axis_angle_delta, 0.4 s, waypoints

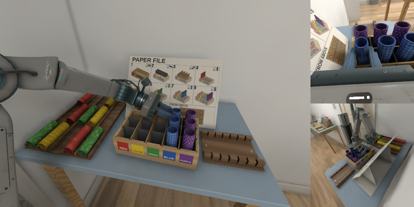R 529 -255 98, 6 -93 -36, -100 -6 0, 29. Camera 95 -320 427, 80 26 -54, 30 -95 -1

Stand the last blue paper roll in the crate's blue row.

position: 0.0 0.0 -0.2; gripper: 4.4
